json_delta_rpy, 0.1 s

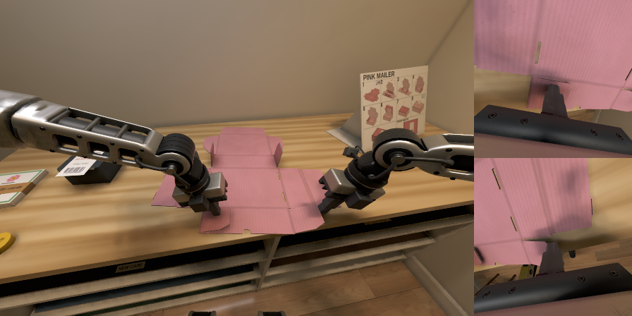R 357 -229 34, 6 24 -97, 0 -97 -24, 0. L 358 57 21, 5 -25 -97, 0 -97 26, 0. Base. Head 0 40. Camera 124 0 402, 76 0 -64, 0 -100 0

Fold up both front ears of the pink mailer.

{"right": {"position": {"x": 0.0, "y": 6.4, "z": 5.2}, "rotation": {"roll": 2.9, "pitch": 0.1, "yaw": 0.1}}}
